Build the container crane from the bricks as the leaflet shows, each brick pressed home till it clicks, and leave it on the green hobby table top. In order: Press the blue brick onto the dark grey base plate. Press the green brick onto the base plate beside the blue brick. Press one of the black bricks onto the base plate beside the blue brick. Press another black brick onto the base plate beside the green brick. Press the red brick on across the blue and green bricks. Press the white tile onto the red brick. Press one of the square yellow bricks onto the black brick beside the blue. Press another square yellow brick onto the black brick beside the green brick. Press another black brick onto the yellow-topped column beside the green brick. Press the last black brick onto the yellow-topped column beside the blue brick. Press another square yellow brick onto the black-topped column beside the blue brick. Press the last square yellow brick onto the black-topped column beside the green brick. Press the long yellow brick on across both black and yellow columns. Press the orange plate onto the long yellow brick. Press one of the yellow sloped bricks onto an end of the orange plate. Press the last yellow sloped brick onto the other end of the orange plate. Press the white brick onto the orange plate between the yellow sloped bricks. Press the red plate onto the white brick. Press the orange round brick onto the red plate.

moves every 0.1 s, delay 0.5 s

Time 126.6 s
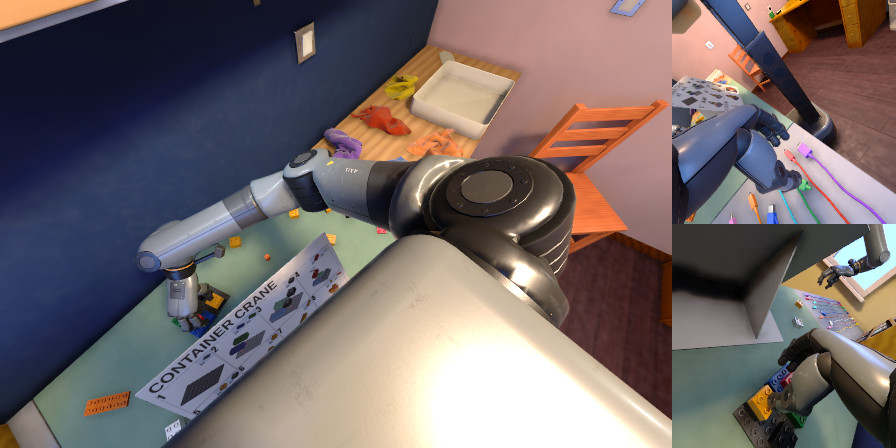C559 R413666287499600501496501400047t517515624i526578625m506578625r487540566e492584325 L396660134500600500417500444050t517487624i527420625m506420624r487460567e451571131

R536490535
R538496537500499499500e537492521
R539500536e536491518
R538501536e536491515
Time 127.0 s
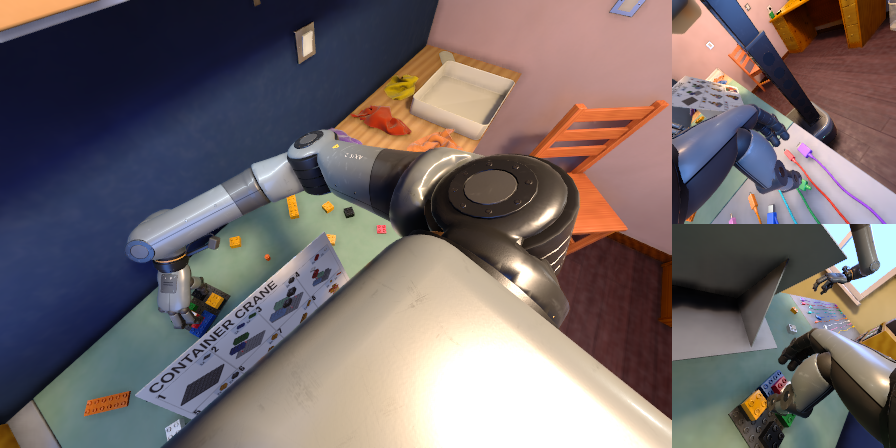C559 R417655290499600501496501400049t517514624i527580625m506580625r487540566e498577334 L396660134500600500417500444050t517487624i527420625m506420624r487460567e451571131

R538501536e536493512
R538500537e535491510
R538500537e534490508
R538501537e532489506
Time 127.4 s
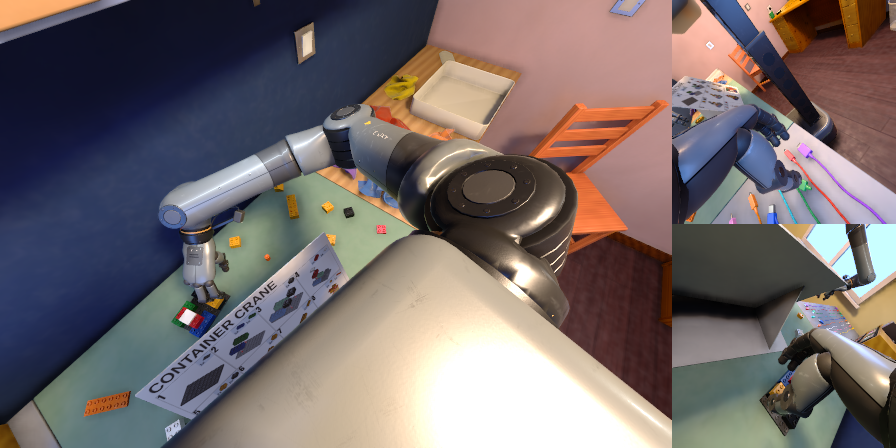C559 R432651305499600501497501400049t517514624i527580625m506580625r487540566e514574343 L396660134500600500417500444050t517487624i527420625m506420624r487460567e451571130

R538501537
R538501537
R538501536
R537504535
